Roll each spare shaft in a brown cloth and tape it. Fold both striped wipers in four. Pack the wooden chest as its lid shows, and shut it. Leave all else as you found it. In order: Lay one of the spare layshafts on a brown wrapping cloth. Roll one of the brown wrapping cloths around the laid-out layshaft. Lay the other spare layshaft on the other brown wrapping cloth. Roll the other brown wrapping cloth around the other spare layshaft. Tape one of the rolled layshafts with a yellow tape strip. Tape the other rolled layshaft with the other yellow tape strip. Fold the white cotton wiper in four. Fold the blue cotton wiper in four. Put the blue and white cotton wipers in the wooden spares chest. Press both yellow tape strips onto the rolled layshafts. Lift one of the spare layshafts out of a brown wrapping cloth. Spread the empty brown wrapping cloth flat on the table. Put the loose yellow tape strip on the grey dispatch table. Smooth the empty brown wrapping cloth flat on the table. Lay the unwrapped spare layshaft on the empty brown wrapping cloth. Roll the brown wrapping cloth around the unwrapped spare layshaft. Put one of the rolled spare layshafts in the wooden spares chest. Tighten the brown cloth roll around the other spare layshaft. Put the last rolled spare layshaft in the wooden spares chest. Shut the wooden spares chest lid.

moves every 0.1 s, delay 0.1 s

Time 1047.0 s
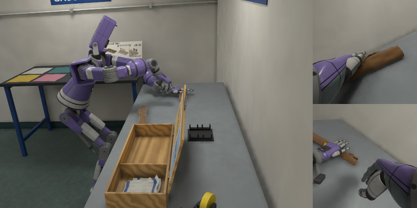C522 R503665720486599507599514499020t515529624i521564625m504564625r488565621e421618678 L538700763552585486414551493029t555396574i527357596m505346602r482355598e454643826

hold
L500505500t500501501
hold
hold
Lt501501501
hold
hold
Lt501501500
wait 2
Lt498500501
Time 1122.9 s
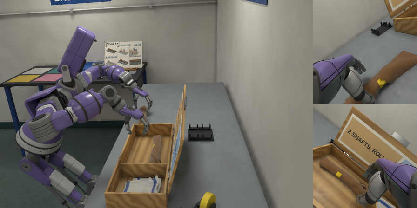C522 R468650542505600499600495498052t515513624i521580625m504580626r488580622e383618496 L466678682499600494401500516070t515496625i521410626m504410625r488410621e390625743

L499516500
L500516500
L500516500
L500515500
L500513500
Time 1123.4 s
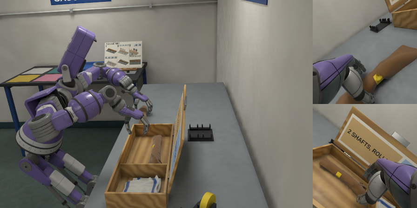C522 R468650542505600499600495498052t515513624i521580625m504580626r488580622e383618496 L465686682499600495401500516070t515496625i521410626m504410625r488410621e391626743

L501509500
L500507500
hold
L500501500
hold
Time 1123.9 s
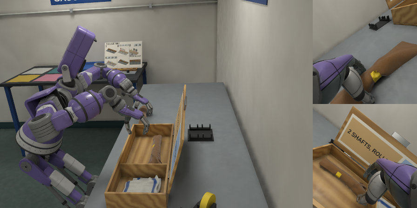C522 R468650542505600499600495498052t515513624i521580625m504580626r488580622e383618496 L466689682499600494401500516070t515496625i521410626m504410625r488410621e392626743

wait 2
Lt500499500i500501500m500503500r500503500
Lt500496500i500503500m500505500r500505500
Lm500505500r500505500
Li500504500m500505500r500505500
Lt500497500i500503500m500505500r500505500
Lt500497500i500504500m500505500r500505500
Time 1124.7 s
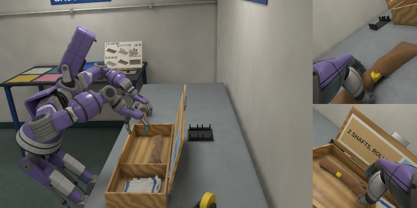C522 R468650542505600499600495498052t515513624i521580625m504580626r488580622e383618496 L466689682499600494401500516060t515492625i521415626m504417625r488417621e392626743

Lt500497500i500504500m500505500r500505500
Lt500496500i500504500m500505500r500505500
Lt500496500i500504500m500505500r500505500
Lt500496500i500505500m500505500r500505500
Lt500496500i500505500m500505500r500505500
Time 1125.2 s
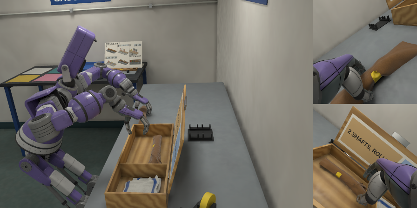C522 R468650542505600499600495498052t515513624i521580625m504580626r488580622e383618496 L466689682499600494401500516048t515486625i521421626m504425625r488425621e392626743

Lt500496500i500505500m500505500r500505500
Lt500495500i500506500m500505500r500505500
Lt500495500i500506500m500505500r500505500
Lt500495500i500506500m500505500r500505500
Lt500495500i500506500m500505500r500505500
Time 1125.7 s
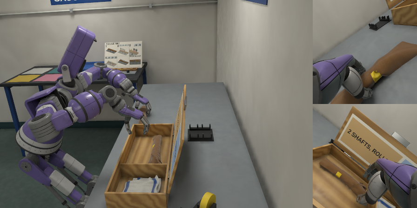C522 R468650542505600499600495498052t515513624i521580625m504580626r488580622e383618496 L466689682499600494401500516035t515480625i521429626m504432625r488432621e392626743

Lt500494500i500507500m500506500r500505500
Lt500493499i500507499m500506499r500505500
Lt500497499i500508499m500507499r500505500
Li500504499m500507499r500505500
Lt500488498i500507498m500503498
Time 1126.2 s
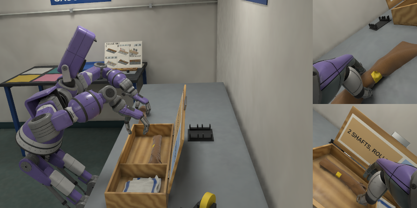C522 R468650542505600499600495498052t515513624i521580625m504580626r488580622e383618496 L466689682499600494401500516032t515482625i521434626m504436626r488438622e392626743

Lt501475494i500512496m500505497r500503500
Lt502464490i500518494m500508496
Lt503462488i499519493m501509496
hold
hold
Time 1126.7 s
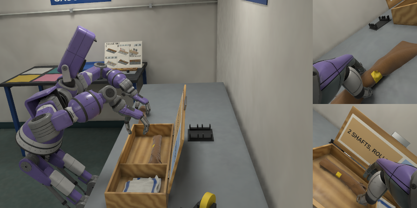C522 R468650542505600499600495498052t515513624i521580625m504580626r488580622e383618496 L466690682499600495401500516029t516480625i520434626m504437625r487439623e392626743

hold
hold
Li500520493
hold
hold
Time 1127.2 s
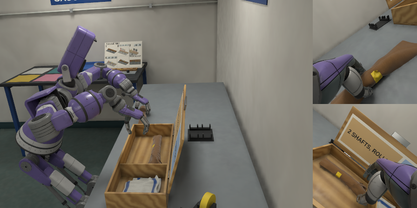C522 R468650542505600499600495498052t515513624i521580625m504580626r488580622e383618496 L466690682499600495401500516029t517480625i520434626m504436625r487439623e392626743

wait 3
L500497499
L500496499
L500494499
L500491499
L500489499t502464488m500511496r501508497
L500487500
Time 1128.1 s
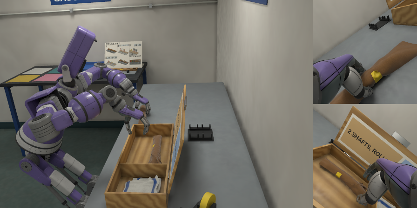C522 R468650542505600499600495498052t515513624i521580625m504580626r488580622e383618496 L466689682499600495401500516029t517479625i521434626m505436625r487439623e391626743

L500488500
L500485500
L500487499
L500490499r500506498
L499495500
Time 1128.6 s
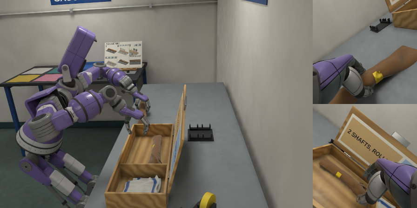C522 R468650542505600499600495498052t515513624i521580625m504580626r488580622e383618496 L466684682499600495401500516029t518479625i521433626m504437626r488441622e391626743

Li500522493
hold
Lt501464488
Lm500511496
Lt501463488
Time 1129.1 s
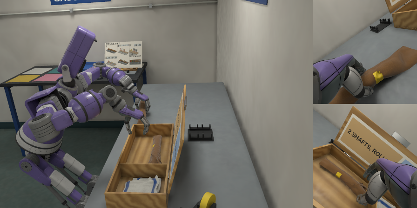C522 R468650542505600499600495498052t515513624i521580625m504580626r488580622e383618496 L466684682499600495401500516028t518479625i522433626m504437626r487441622e391626743

hold
Li498523492m501512495
L500498499t501463487i498524492
L500500499
L499503500
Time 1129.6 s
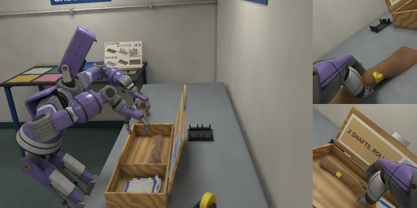C522 R468650542505600499600495498052t515513624i521580625m504580626r488580622e383618496 L466684682499600494401500516028t518479625i521433627m504437626r487440623e391626743

L499504500r501507497
L499505500
L500505499
R499500499 L500504500m500512495
L500502500t500462487
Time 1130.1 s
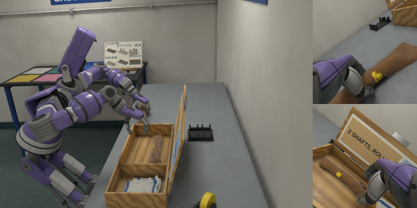C522 R468650542505600499600495498052t515513624i521580625m504580626r488580622e383618496 L466689682499600494401500516027t518478625i521435626m504437626r487440623e391626743

hold
hold
Lm501512495
hold
L500500499t500464488m501511495r501506497
Lt499475493i500512495m500504497r501499499
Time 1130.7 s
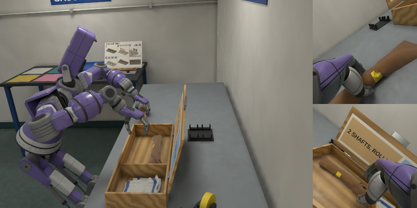C522 R468650542505600499600495498052t515513624i521580625m504580626r488580622e383618496 L466689682499600494401500516027t518478625i521435626m504438626r487440623e391626743

Lt497495498i500496498m500492499r501492499
Lt497507499i500488499m500487500r500480499
Lt497510499i500485499m500488500r500481499
Lt498511500i500487500m500487500r500488500
Lt499505500i500494500m500493500r500496500
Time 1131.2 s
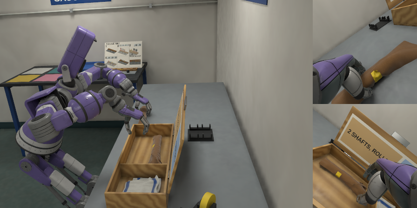C522 R468650542505600499600495498052t515513624i521580625m504580626r488580622e383618496 L466689681499600494401500516042t516483624i521424625m504426625r488423622e392626743

Lt500501500i500500501
Lt500499500i500502500
hold
hold
hold
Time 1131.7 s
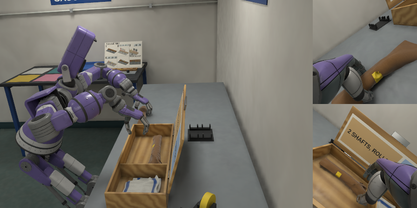C522 R468650542505600499600495498052t515513624i521580625m504580626r488580622e383618496 L466689681499600494401500516053t515487624i521420625m504419625r488419622e392626743

L499500498
L498500496500499500500
L497500495
L498500495500499500500
hold
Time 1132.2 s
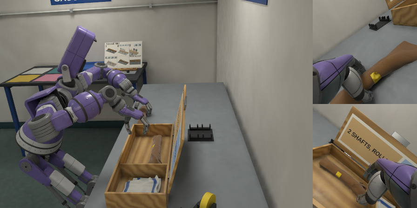C522 R468650542505600499600495498052t515513624i521580625m504580626r488580622e383618496 L465689680499600494401500515052t515487624i521420625m504419625r488419622e392626743

hold
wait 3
L500501501
hold
hold
hold
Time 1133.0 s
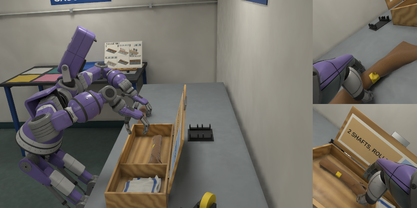C522 R468650542505600499600495498052t515513624i521580625m504580626r488580622e383618496 L465690680499600494401500514052t515487624i521420625m504419625r488419622e393626743

Lt500495500i500505500m500505500r500505500
hold
Lt500495500i500505500m500505500r500505500
Lt500496500i500505500m500505500r500505500
Lt500496500i500504500m500505500r500505500
Li500504500m500505500r500505500
